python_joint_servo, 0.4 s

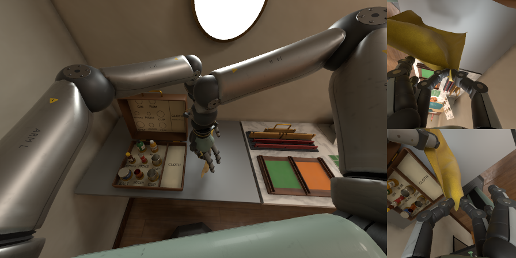R joints 116 24 -111 125 -67 14 -35, 408 -76 290, 0 1 -100, -71 -70 -1, 0, tips 0 -1 143, 23 77 145, 0 10 148, -23 77 146. L joints 101 -3 -102 65 -64 24 -15, 569 -154 295, -6 -33 -94, 100 0 -6, 0, tips 0 5 144, 23 -77 145, 0 -8 148, -23 -78 145. Torso joints 861. Base. Head -8 48. Camera 134 -13 766, 66 -9 -75, -14 -99 0
right.servo_j([2.032, 0.413, -1.939, 2.176, -1.178, 0.243, -0.617])
right.gripper.move(0.000)
right.move_thumb(0.000, -0.001, 0.143)
right.move_index(0.023, 0.077, 0.145)
right.move_middle(0.000, 0.010, 0.148)
right.move_ring(-0.023, 0.077, 0.146)
left.servo_j([1.756, -0.060, -1.784, 1.135, -1.123, 0.422, -0.260])
left.gripper.move(0.000)
left.move_thumb(0.000, 0.005, 0.144)
left.move_index(0.023, -0.077, 0.145)
left.move_middle(0.000, -0.008, 0.148)
left.move_ring(-0.023, -0.078, 0.145)
torso.move(0.861)
base.move(0.000, 0.000, 0.000)
head.move(-0.136, 0.838)

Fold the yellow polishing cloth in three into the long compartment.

right.servo_j([2.005, 0.253, -1.865, 2.016, -1.167, 0.332, -0.572])
right.move_thumb(0.000, 0.026, 0.124)
right.move_middle(0.000, -0.037, 0.111)
left.servo_j([1.784, 0.033, -1.787, 1.132, -1.170, 0.449, -0.246])
left.move_thumb(0.000, -0.011, 0.136)
left.move_index(0.023, -0.078, 0.145)
left.move_middle(0.000, 0.020, 0.132)
left.move_ring(-0.023, -0.077, 0.145)
